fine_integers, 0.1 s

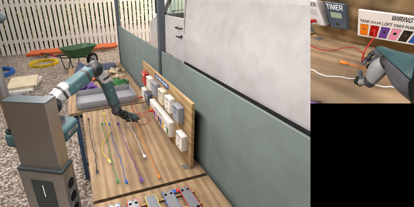R 592 -285 47, 51 23 -83, 35 -93 -4, 14, tips 17 26 107, 17 67 108, 7 43 74. Base. Camera -1081 -852 964, 89 20 -40, 20 -98 -4
59239,-28485,4715,-28306,-4958,-8471,1424,1714,2605,10651,1721,6742,10771,666,4314,7444,0,0,0

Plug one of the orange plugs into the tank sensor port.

62703,-28301,3788,-28354,-5980,-8546,1484,1710,2597,10651,1714,6803,10763,667,4351,7398,0,0,1
